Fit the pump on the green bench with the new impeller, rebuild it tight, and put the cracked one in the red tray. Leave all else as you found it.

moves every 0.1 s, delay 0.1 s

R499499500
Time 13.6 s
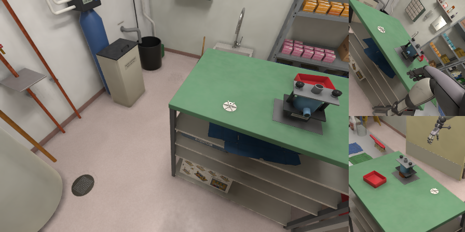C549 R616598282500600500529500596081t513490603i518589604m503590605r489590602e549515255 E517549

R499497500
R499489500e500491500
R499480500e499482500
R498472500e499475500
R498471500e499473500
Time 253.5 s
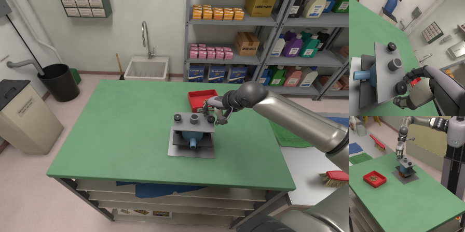C548 R533618349500600501446499584042t512511605i520565605m506566606r492534555e598580276 E478548

Rt501502500
hold
hold
R499499499500479500500t500503500i500498500m500498500
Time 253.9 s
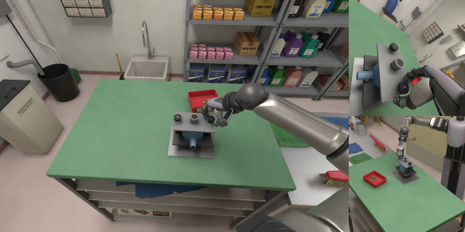C548 R533618348500600500446500584040t513513605i520565605m506566606r492534555e598580276 E478548

R499500499500458500500t500506499i500497499m499496499
R500500500500441500500t500502500i500499500m500498500
R500499501500437500500
R499498501501435500500m500501500e482475533
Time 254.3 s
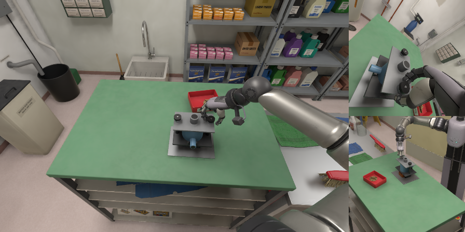C548 R533618348501600499410501543035t513516604i520564605m506563605r492534555e596576280 E478548

R498498501501438501500
R497498500501455502500
hold
hold
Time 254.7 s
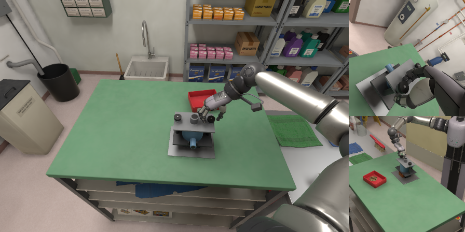C548 R533618348499600500401499487036t512515605i520564605m505564605r492534555e590569289 E478548

R499499498
hold
hold
hold
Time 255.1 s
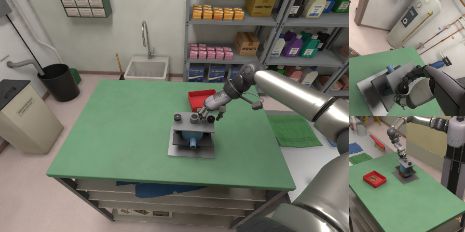C548 R533618348499600500401499486036t512515605i520564605m505564605r492534555e590569289 E478548

Rt500505500i500495500m500496500
Rt500506500m500495500
R499500500i500495500m500495500
Rt500505500i500494500m500495500
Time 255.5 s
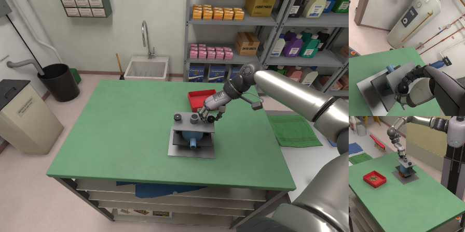C548 R533618348499600500401499486027t513520605i520559605m505559605r492534555e590569289 E478548

Rt500505500i500494500m500495500
Rt500500499i500494500m500495500
Rt500502499i500498499m500499499
Rt501511497i499495498m500497498r500500499
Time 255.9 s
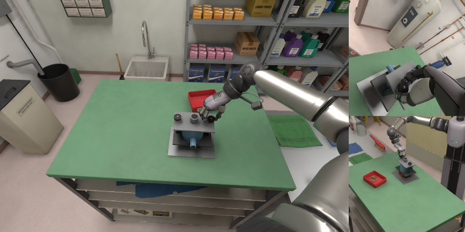C548 R532618349499600500401499486023t513520605i520556606m505556605r492534555e590569289 E478548

R500500499500512499500t501520495i499492497m500494497r500500497
R500499499500534499500t502523493i499489497m500491497
R499499499500553500500
R499499499500564501500m499490496r500500498
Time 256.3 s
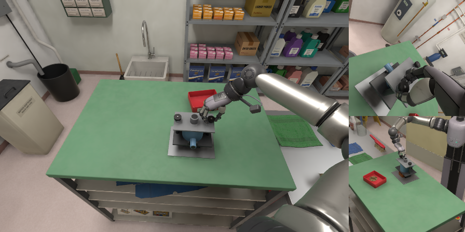C548 R533618348501600500401501517020t512523604i521555605m506556605r492534553e594573284 E478548

R498498499500566501500r500500498
R498498500500566501500m499489496r500500498
R498498500501567501500
R498498500501568500500r500500498
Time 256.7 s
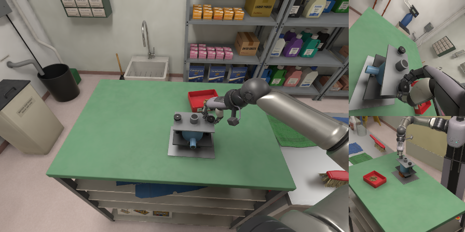C548 R532618348501600499440501580019t511524604i521554605m505556605r492534550e597579276 E478548

R499498500501570500500t505518494m500490496
R499498501501570500500t506520494m500489496r500501498
R499498501502562500500
R499497500502541500500t507520493r500501499
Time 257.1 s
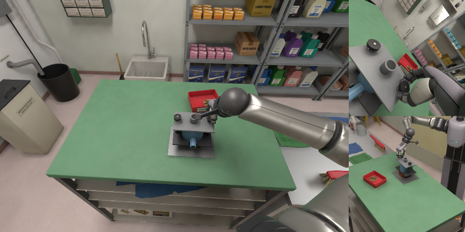C548 R532618348500600499515501599019t510523604i521554605m506556605r492535548e593572284 E478548

R499497500501521500500t508520493r500501499
R500498500
R500498500
Rt509521493i497490496m499489495r500501499
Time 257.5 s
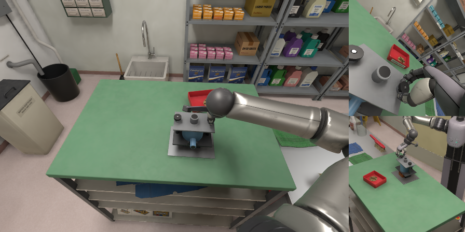C548 R532618348500600500533500595019t510523604i521554605m506556605r492535547e591569288 E478548

R499498500500502499500
R499498500500518500500e489493513
R499498500500539500500
R499498500500541500500
